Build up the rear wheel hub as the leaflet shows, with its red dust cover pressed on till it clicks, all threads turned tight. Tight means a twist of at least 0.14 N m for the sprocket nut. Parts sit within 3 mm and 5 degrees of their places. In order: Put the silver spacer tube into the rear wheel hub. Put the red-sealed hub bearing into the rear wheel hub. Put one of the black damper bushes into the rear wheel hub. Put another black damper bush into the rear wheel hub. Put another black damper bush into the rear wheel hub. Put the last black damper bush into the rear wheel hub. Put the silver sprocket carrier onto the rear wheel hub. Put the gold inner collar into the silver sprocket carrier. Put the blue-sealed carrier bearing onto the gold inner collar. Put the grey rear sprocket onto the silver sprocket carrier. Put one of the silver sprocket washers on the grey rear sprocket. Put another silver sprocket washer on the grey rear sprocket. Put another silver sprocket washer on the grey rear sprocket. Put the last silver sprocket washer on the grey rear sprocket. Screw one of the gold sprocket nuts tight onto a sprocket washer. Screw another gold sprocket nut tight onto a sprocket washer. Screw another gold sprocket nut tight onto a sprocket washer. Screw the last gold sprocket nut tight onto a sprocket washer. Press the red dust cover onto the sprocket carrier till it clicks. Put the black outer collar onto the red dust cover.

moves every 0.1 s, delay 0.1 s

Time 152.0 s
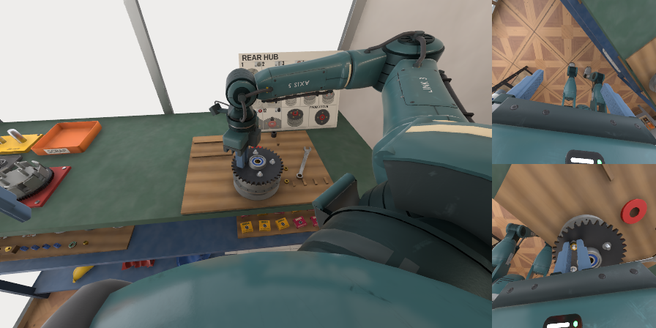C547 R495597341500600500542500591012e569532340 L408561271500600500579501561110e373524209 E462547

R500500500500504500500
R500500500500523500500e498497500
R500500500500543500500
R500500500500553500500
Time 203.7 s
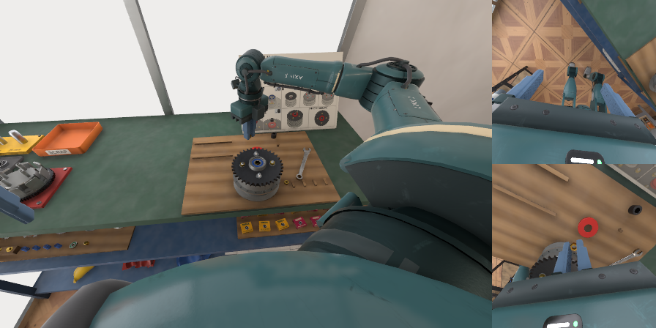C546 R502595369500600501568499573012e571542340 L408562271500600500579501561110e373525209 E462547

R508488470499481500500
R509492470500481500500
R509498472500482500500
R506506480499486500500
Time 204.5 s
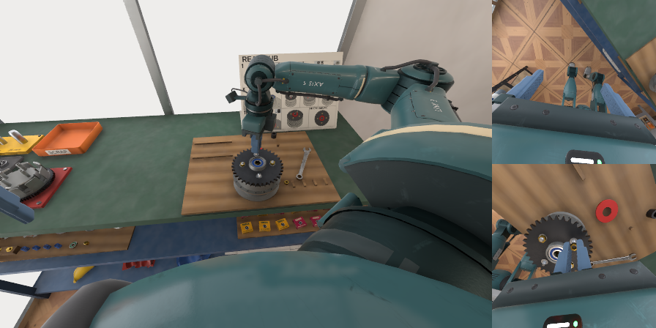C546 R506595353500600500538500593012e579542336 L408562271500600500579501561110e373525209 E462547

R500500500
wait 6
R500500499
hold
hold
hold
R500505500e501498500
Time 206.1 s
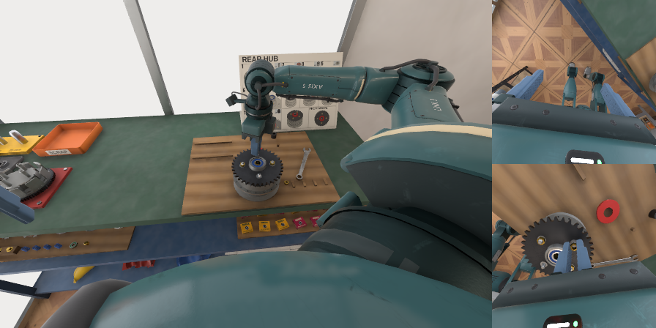C546 R506597353500600500538500593012e579542336 L408562271500600500579501561110e373525209 E462547

hold
hold
R500500499500522500500
R500500499500544500500
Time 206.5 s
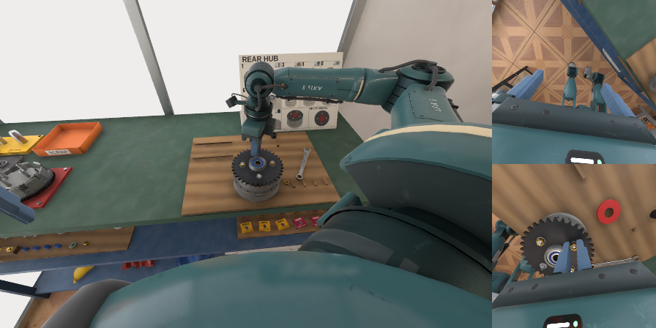C547 R506598353500600500540500591012e579542335 L408562271500600499579501561110e373525208 E462547

R500500499500554500500
R500500499500556500500
R500500499500556500500
R500500499500555500500
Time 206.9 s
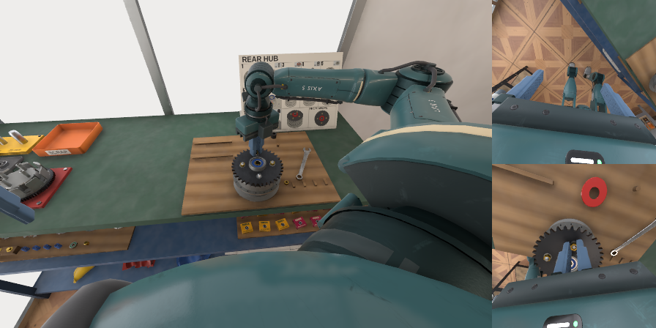C547 R506598353500600501593500537012e579543336 L408562271500600500579501561110e373525208 E462547

R500500499500556500500e499497501
R500499499500556500500
R499499499500556500500
R499499499500555500500
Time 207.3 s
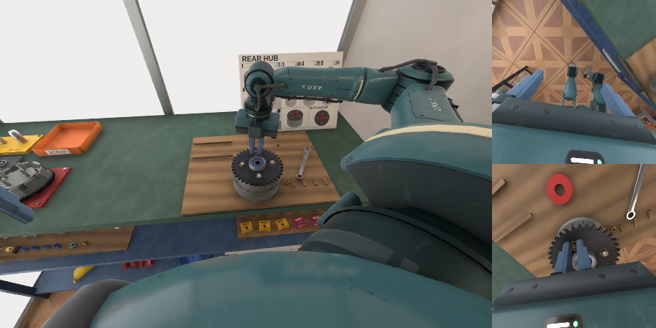C547 R506598353501600501591500459012e578542336 L408562271500600499579501561110e373525209 E462547

R499499499500554501500
R499499500500555501500
R499499500500555500500
R499499500500554500500
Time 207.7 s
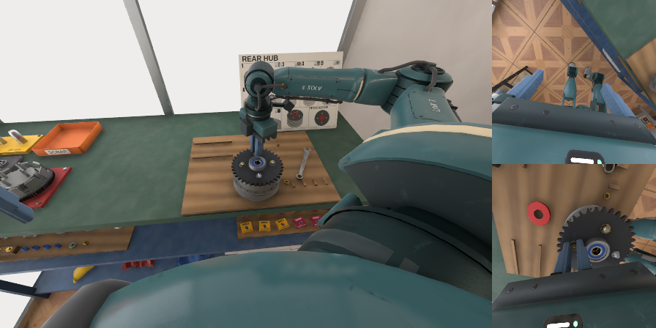C547 R506598353501600500534500406012e578543336 L408562271500600500579501561110e373525209 E462547

R500499500500556501500e500496500
R500499500500556501500
R500499500500555500500
R500499500500555500500
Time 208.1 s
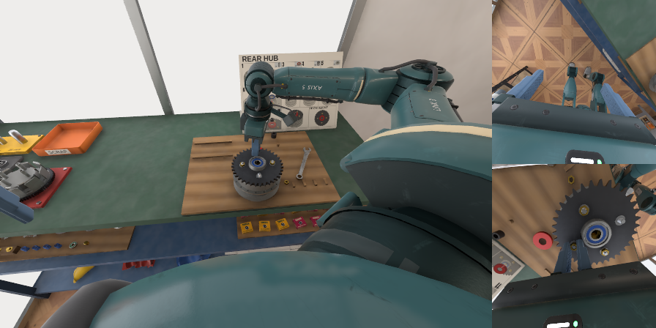C547 R506598353500600500456500410012e578542336 L408562271500600500579501561110e373525209 E462547

R500499501500555500500
R500499501500556500500
R500499501500556500500
R500499500500555500500
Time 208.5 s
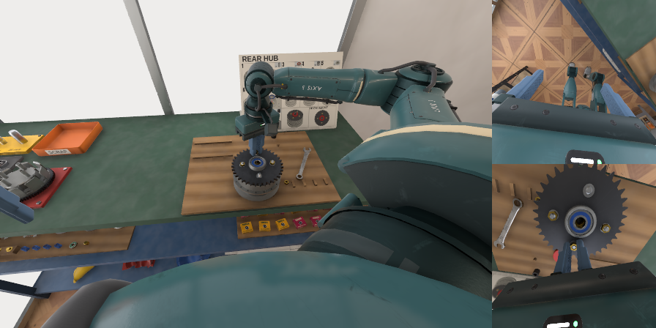C546 R506598353500600500405500469012e578543336 L408562271500600500579501561110e373525209 E462547

R501499500500554500500e500497500
R501499500500552500500
R501499500500533500500
hold
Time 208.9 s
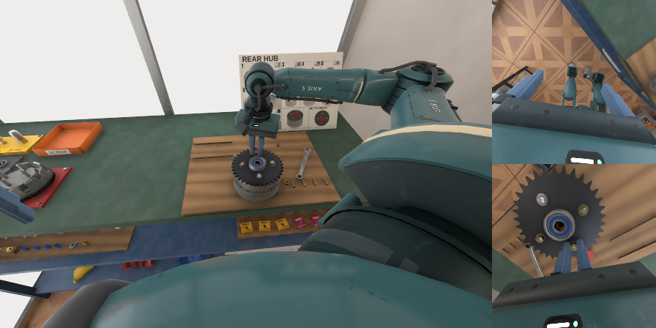C547 R506598353500600500409500542012e579543335 L408562271500600500579501561110e373525209 E462547

hold
hold
R500499500500500500510
R500499500500500500506
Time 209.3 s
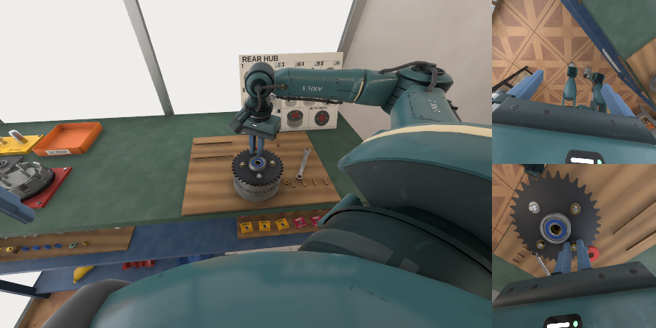C547 R506598353500600500411500546013e579543335 L408562271500600500579501561110e373525209 E462547

hold
hold
R500498500500496500500
R500495500500488500500
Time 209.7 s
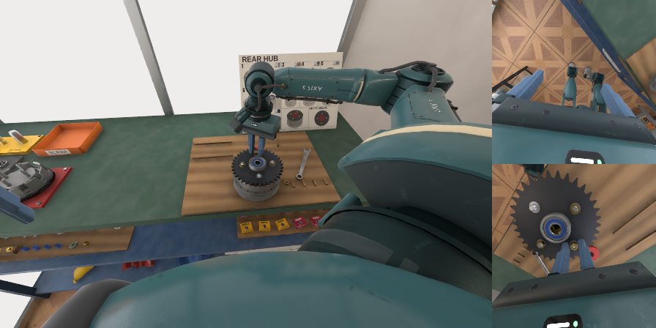C547 R506598353500600500411500545018e579543336 L408562271500600500579501561110e373525209 E462547

R500494500500475500500
R500496500500460500500
R500499500500451500500
R500500500500447500500
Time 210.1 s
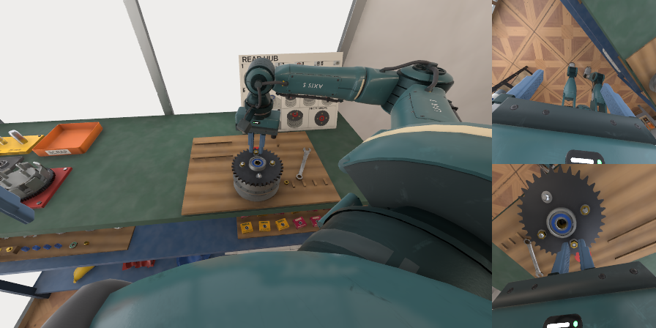C546 R506596353500600500400500503018e579542336 L408562271500600500579501561110e373525209 E462547

R500500500500446500500
R500500500500446500500e499496501
R500500500500447500500
R500500500500447500500
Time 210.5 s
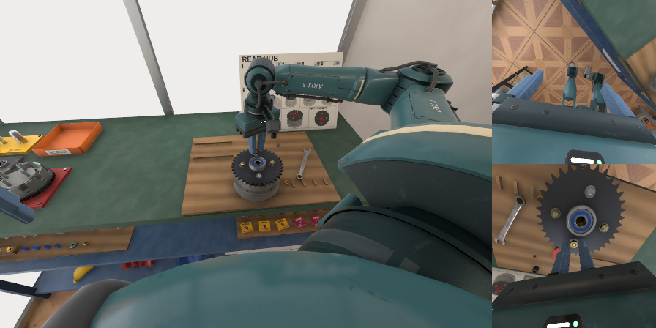C547 R506596353500600500427500432018e579542336 L408562271500600500579501561110e373525209 E462547

R500500500500447500500
R500500500500447500500
R500500500500446500500
R500500500500446500500
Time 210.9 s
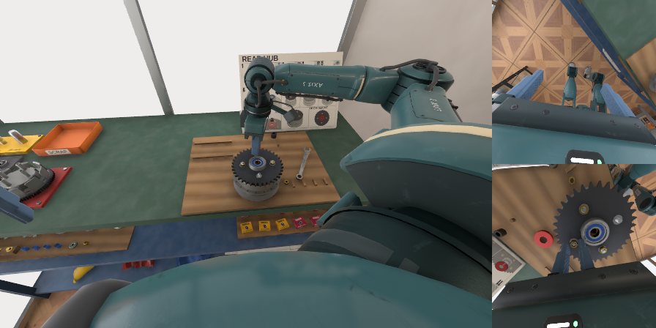C547 R506596353500600500495500400018e578542336 L408562271500600500579501561110e373525209 E462547

R500500500500446500500
R500500500500446500500
R500500500500446500500e501497500
R500500500500447500500
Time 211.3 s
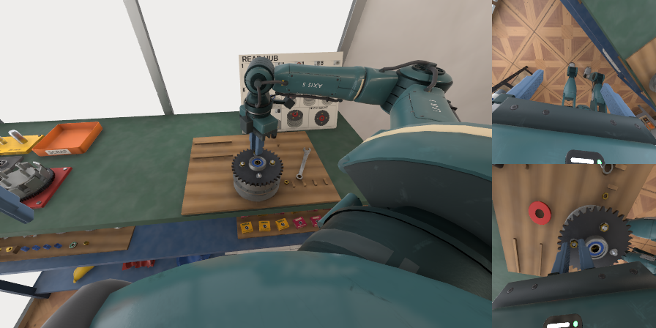C547 R506596353500600500568500426018e578542336 L408562271500600500579501561110e373525209 E462547

R500500500500446500500
R500501500500447500500
R500500500500447500500
R500500500500446500500
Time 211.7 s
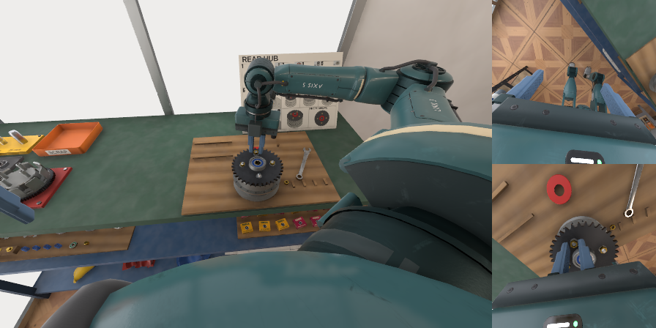C547 R506596353500600500600500495018e578542336 L408562271500600500579501561110e373525209 E462547

R500502500500454500500
R500506500500467500500
R500506500500481500500
hold
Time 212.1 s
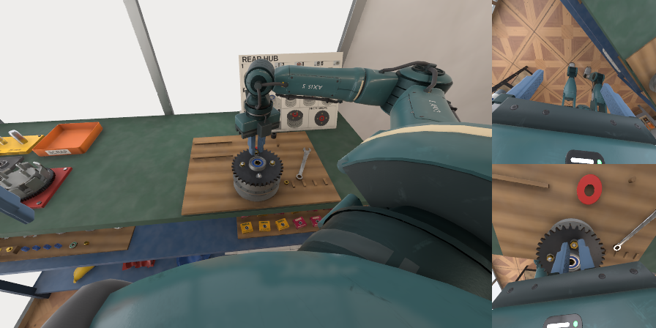C547 R506597353500600500586500551018e579543336 L408562271500600500579501561110e373525209 E462547

R500501500
R500500500500500500500
R500500500500500500482
hold
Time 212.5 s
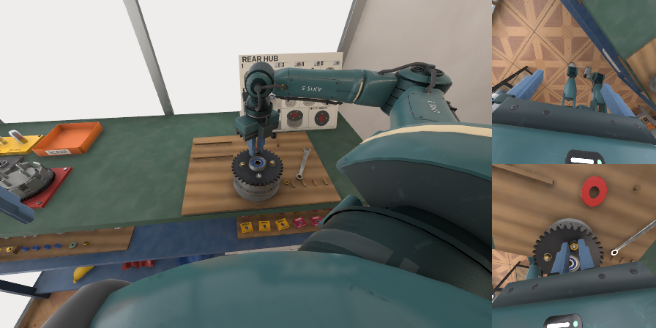C547 R506598353500600500584500554014e579543336 L408562271500600500579501561110e373525209 E462547

hold
hold
R500500500500511500500e501497500
R500500500500531500500
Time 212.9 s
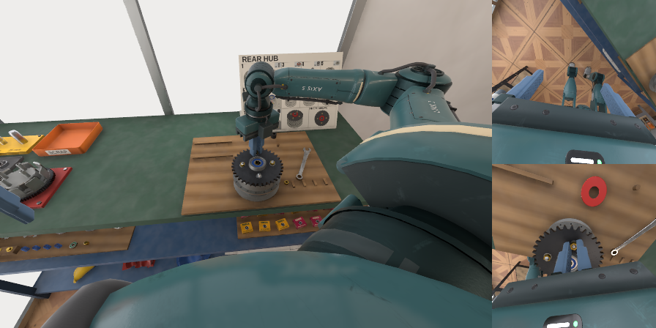C547 R506598353500600500587500549012e579543336 L408562271500600500579501561110e373525209 E462547

R500500500500546500500
R500500500500552500500
R500500500500553500500
R500500500500552500500
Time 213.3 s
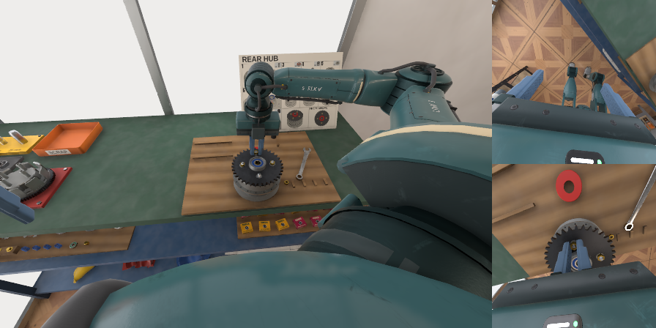C547 R506598353500600500598500481012e578543336 L408562271500600500579501561110e373525209 E462547

R500500500500552500500e501498500
R500500500500552500500
R500500500500552500500
R500500500500552500500
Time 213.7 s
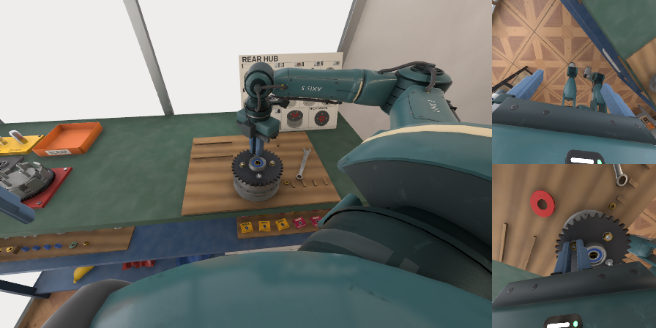C547 R506598353500600500558500418012e578543336 L408562271500600500579501561110e373525209 E462547

R500500500500553500500
R500500500500553500500
R500500500500552500500e502496500
R500500500500552500500
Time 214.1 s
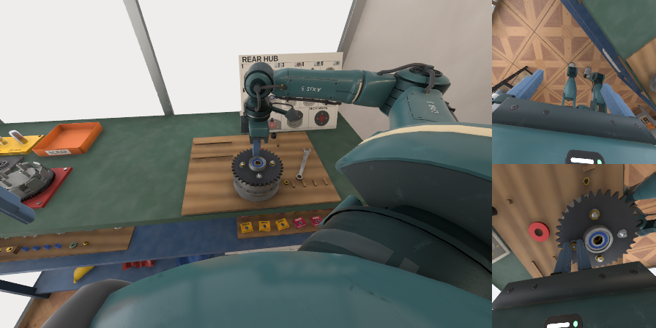C547 R506598353500600500486500401012e578543336 L408562271500600500579501561110e373525209 E462547

R500500500500553500500
R500500500500552500500
R500500499500553500500
R500500499500552500500
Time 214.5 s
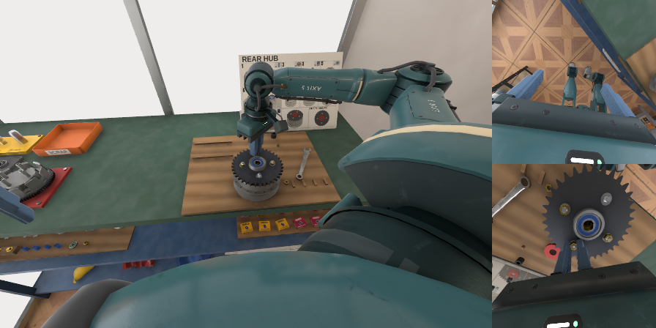C547 R506598353500600500421500439012e578543336 L408562271500600500579501561110e373525209 E462547

R500500499500552500500
R500500499500553500500
R500500499500552500500
R500500499500551500500e501497500
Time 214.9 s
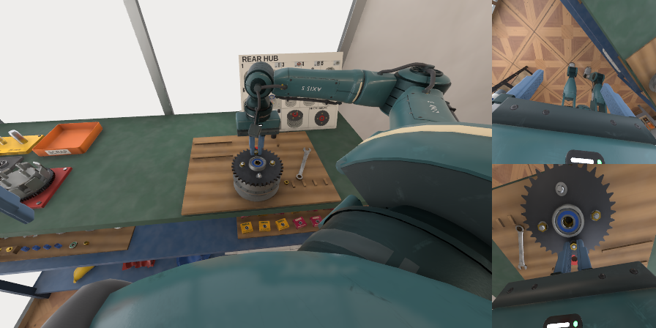C547 R506598353500600500400500510012e578543336 L408562271500600500579501561110e373525208 E462547

R500500499500541500500
R500500499500520500500
R500500499500506500500
hold
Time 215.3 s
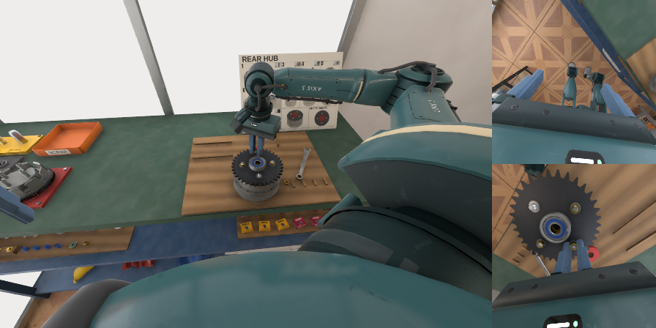C547 R506598353500600500411500546012e579543335 L408562271500600500579501561110e373525209 E462547

hold
R500500499500499500510
R500500499500499500506
R500500500
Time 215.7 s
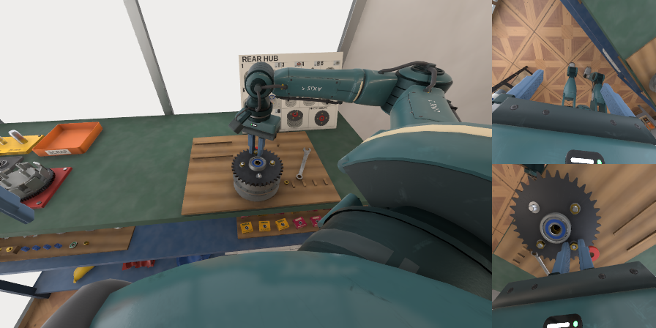C546 R506598353500600500411500546018e579543336 L408562271500600500579501561110e373525209 E462547

hold
R500498501500496500500
R500494500500489500500
R500493500500475500500
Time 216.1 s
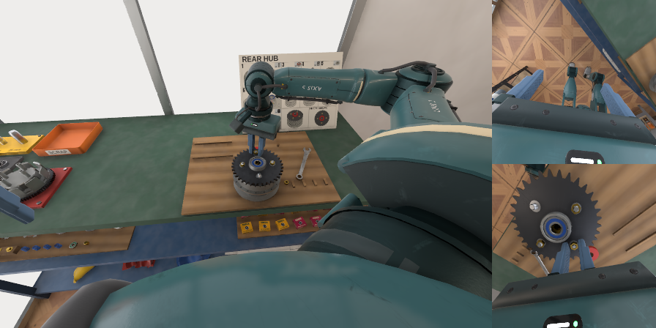C547 R506597353500600500408500539018e579543336 L408562271500600500579501561110e373525209 E462547

R500496500500460500500
R500498500500450500500
R500500500500447500500
R500500500500446500500
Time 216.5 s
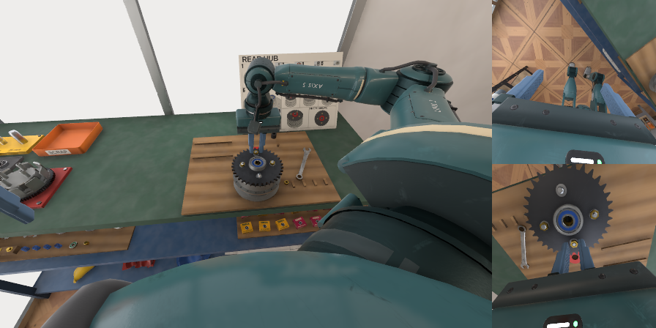C547 R506596353500600500403500475018e579543336 L408562271500600500579501561110e373525209 E462547

R500500500500445500500
R499500500500446500500e499497501
R500500500500447500500
R500500500500447500500
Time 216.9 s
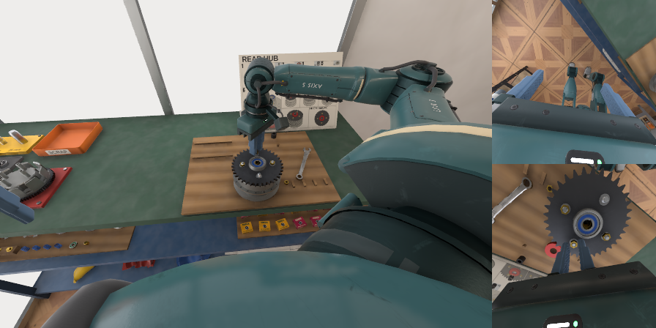C547 R506596353500600500449500414018e578542336 L408562271500600500579501561110e373525209 E462547

R500500500500446500500
R500500500500446500500
R500500500500447500500
R500500500500447500500
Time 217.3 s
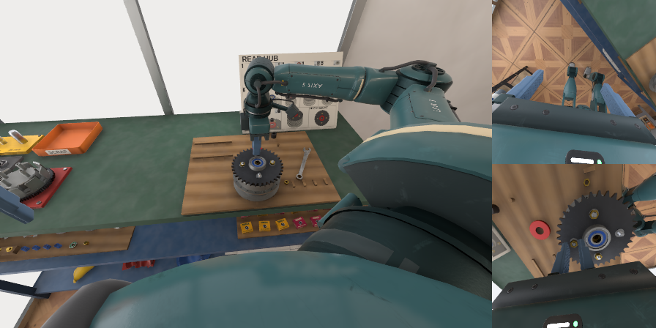C547 R506596353500600500525500403018e578543336 L408562271500600500579501561110e373525209 E462547

R500500500500447500500e501497500
R500500500500447500500
R500500500500446500500
R500500500500446500500
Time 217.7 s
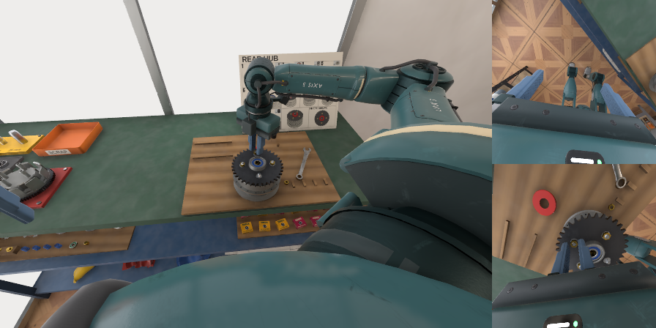C546 R506596353500600500586500449018e578542336 L408562271500600500579501561110e373525209 E462547

R500500500500446500500
R500500500500446500500
R500500500500447500500
R500503500500453500500
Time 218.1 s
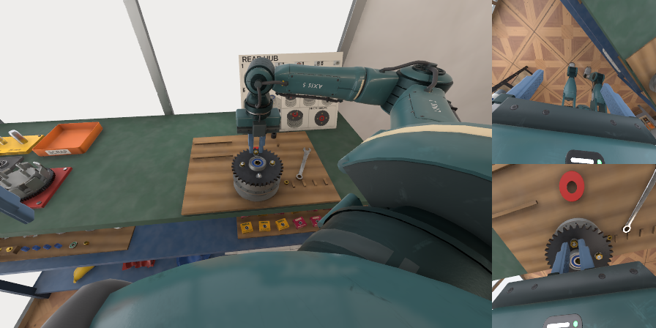C546 R506596353500600500597500524018e579543336 L408562271500600500579501561110e373525209 E462547

R500507500500467500500e501498500
R500507500500481500500
hold
hold
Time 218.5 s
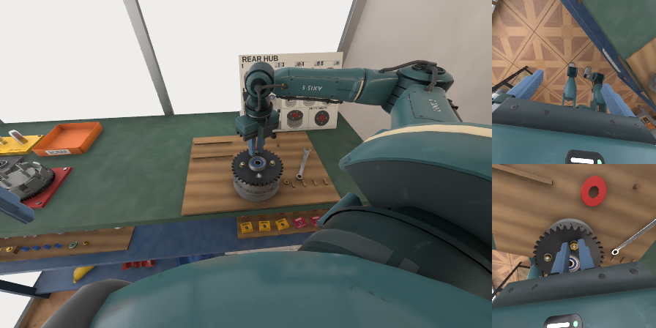C547 R506598353500600500584500554018e579542336 L408562271500600500579501561110e373525209 E462547

R500500500500500500500
R500500500500500500482
hold
hold
hold
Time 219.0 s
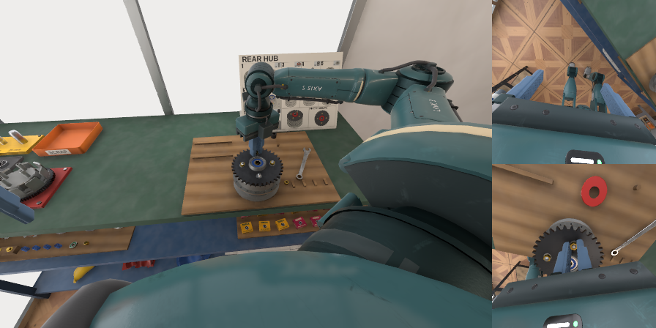C547 R506598353500600500584500554012e579542336 L408562271500600500579501561110e373525209 E462547

R500500500500511500500
R500500500500531500500
R500500500500547500500
R500500500500551500500
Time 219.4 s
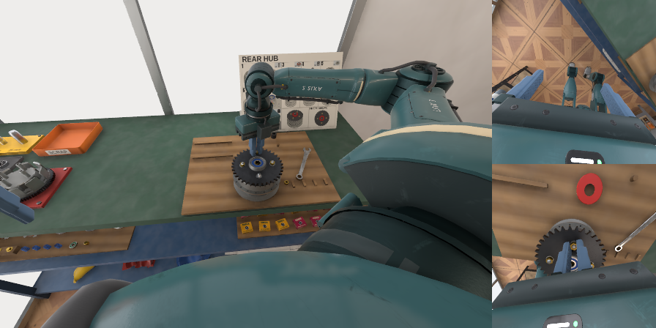C547 R506598353500600500596500528012e579543336 L408562271500600500579501561110e373525209 E462547

R500500500500552500500
R500500500500552500500
R500500500500552500500
R500500500500552500500e501498500
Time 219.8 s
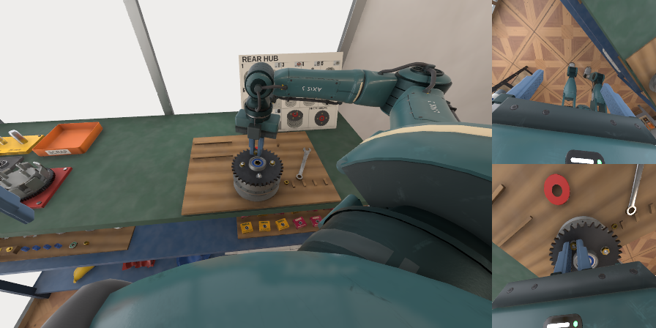C547 R506598353500600500589500454012e578543336 L408562271500600500579501561110e373525209 E462547

R500500500500553500500
R500500500500552500500
R500500500500553500500
R500500500500553500500
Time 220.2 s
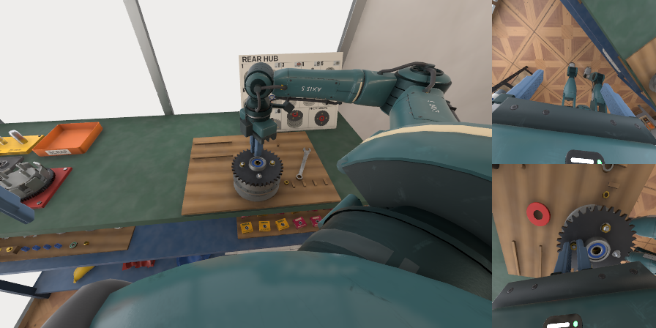C547 R506598353500600500532500405012e578543336 L408562271500600500579501561110e373525209 E462547

R500500500500552500500
R500500500500552500500e502496500
R500500500500552500500
R500500500500553500500
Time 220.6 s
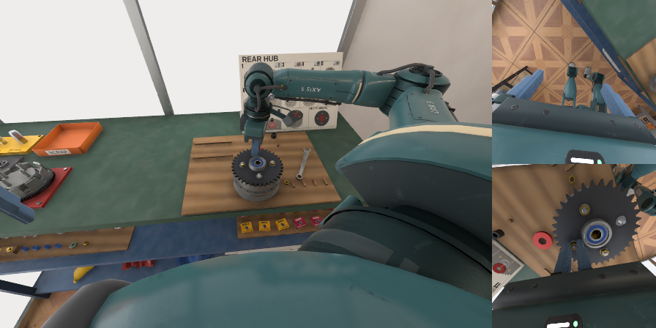C547 R506598353500600500458500409012e578542336 L408562271500600500579501561110e373525209 E462547

R500500500500552500500
R500500500500552500500
R500500499500552500500
R500500499500553500500
